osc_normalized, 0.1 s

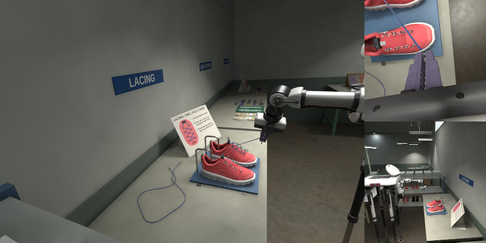R 651 206 279, 21 -35 -91, -98 -7 -19, 4. Base. Camera 659 1025 639, 40 -86 -32, -92 -39 -9

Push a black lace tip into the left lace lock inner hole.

[-0.037, 0.045, 0.034, 0.000, 0.000, 0.000, 1.00, 0.000, 0.000, 0.000]
